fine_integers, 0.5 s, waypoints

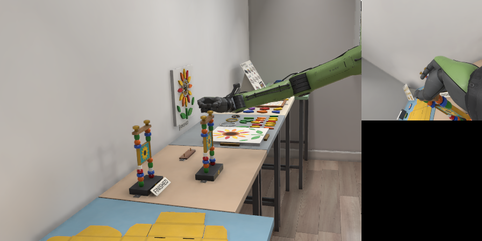R 535 -618 273, 77 63 8, 63 -77 6, 22, tips 15 21 124, 16 72 125, 6 43 74, -10 40 66. Base. Camera 1554 459 554, -62 -76 -22, -77 64 -6
53505,-61779,27310,-17428,-6817,-19239,2194,1513,2094,12411,1558,7233,12503,606,4342,7413,-983,4017,6607,0,0,0

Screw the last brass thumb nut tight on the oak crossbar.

57057,-62066,28338,-23591,-7931,-17457,2216,1524,2071,12415,1549,7139,12497,623,4350,7412,-982,4024,6594,1,0,-3
